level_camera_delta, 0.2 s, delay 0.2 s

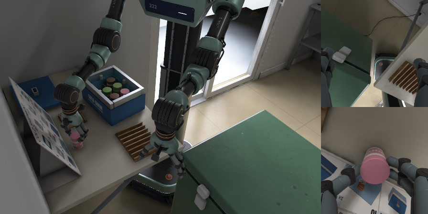R -314 884 786, 0 100 0, 93 0 -37, 39, tips 0 -29 145, 12 27 146, -12 28 146. L 53 720 532, 0 100 0, -90 0 43, 126, tips 0 75 145, 12 -74 147, -12 -74 147. Base. Camera 1806, 4 66 75, 100 -7 0

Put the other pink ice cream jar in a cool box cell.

R501431515498499501486t500512496i500492498m500489497 L500500500500500500500 B500500500
